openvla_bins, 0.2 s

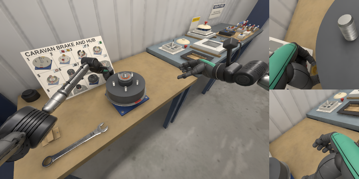R 220 -84 488, -75 20 62, 39 -63 67, 75, tips 15 2 125, 21 91 125, 4 92 126, -12 92 122, -28 93 108. L -166 -57 713, 0 72 70, -38 64 -66, 8, tips 15 -31 124, 16 -65 125, 7 -44 66, -10 -41 59, -21 -40 53. Base. Head 0 36. Camera 484, 0 -72 -69

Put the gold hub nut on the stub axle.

128 128 128 128 128 128 198 128 128 128 128 128 128 128 128 128 128 128 128 128 128 128 126 107 104 128 116 117 0 128 128 128 128 128 128 128 128 126 128 128 127 128 127 127 128 128 128 128 128
